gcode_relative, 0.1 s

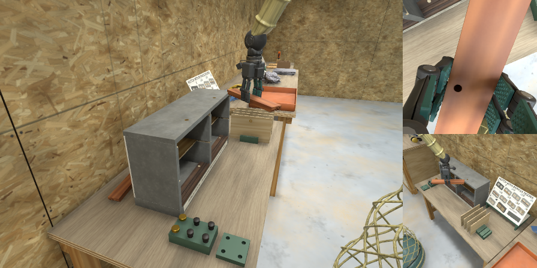R 646 -344 362, 0 -2 -100, -81 -59 1, 50. Base. Camera 699 653 632, 15 -90 -42, -99 -16 -1

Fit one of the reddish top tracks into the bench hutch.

G91 G1 X8.4 Y-6.7 Z4.1 A0.2 B0.0 C-4.2 S39.7
